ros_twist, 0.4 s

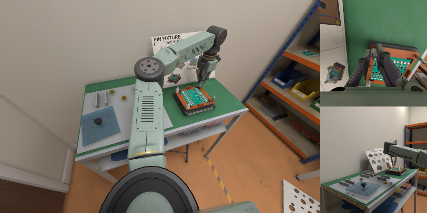R 751 -361 77, 0 0 -100, -96 -26 0, 15. Base. Camera 233 -15 503, 66 -13 -74, -19 -98 0

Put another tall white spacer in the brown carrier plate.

twist: {linear: {x: 0.000, y: 0.000, z: -0.017}, angular: {x: 0.00, y: 0.00, z: 0.00}}
gripper: {position: 0.011}
cmd_vel: {linear: {x: 0.000, y: 0.000}, angular: {z: 0.000}}
